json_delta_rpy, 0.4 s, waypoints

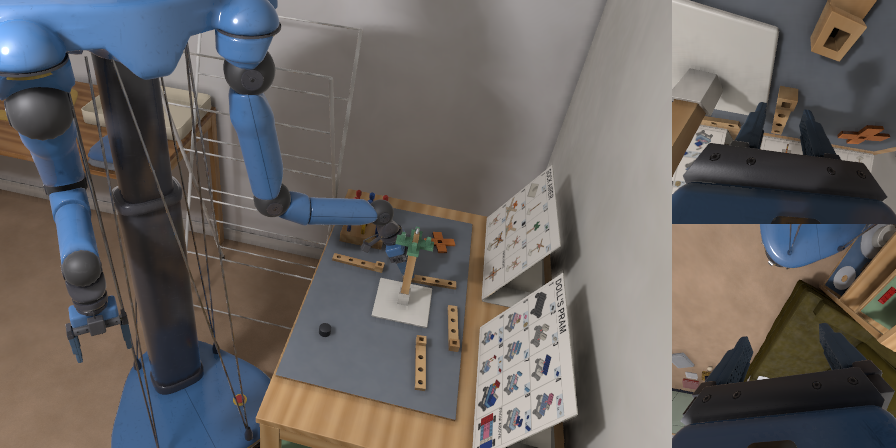R 225 -236 941, 14 -2 -99, 14 99 0, 94. L 279 636 832, 34 37 -87, -73 68 0, 48. Base. Camera 1166 -314 2004, -63 46 -63, 55 83 7

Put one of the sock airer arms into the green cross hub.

{"right": {"position": {"x": 0.1, "y": 0.1, "z": 0.2}}, "left": {"position": {"x": -0.4, "y": 0.4, "z": -12.6}}}
